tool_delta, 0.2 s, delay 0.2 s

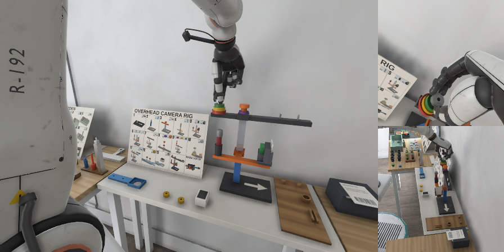R 121 99 663, 0 100 1, 37 -1 93, 18, tips 12 45 176, 40 79 178, 16 90 177, -14 59 88, -31 57 80. Camera 481, 0 31 95, 100 -1 0

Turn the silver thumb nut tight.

R500500500500500500488t513514496i493498498m493488497r500500500l500500500
